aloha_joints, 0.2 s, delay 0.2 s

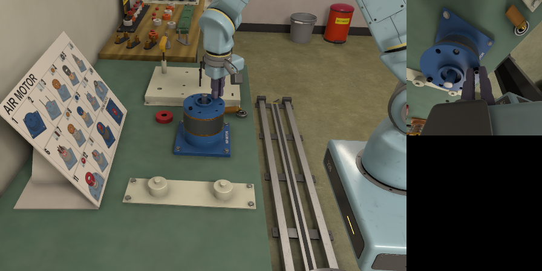R joints 31 33 3 115 -14 37 13, 463 -221 112, 1 -2 -100, -73 -69 1, 8. Torso joints 586. Base. Camera 463 624 574, 3 -81 -58, -100 -5 2
[0.535, 0.569, 0.052, 2.005, -0.248, 0.645, 0.228, 0.11, 0.586, 0.000, 0.000, 0.000]

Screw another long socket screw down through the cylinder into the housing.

[0.330, 0.588, -0.222, 1.992, 0.025, 0.661, 0.924, 0.00, 0.586, 0.000, 0.000, 0.000]
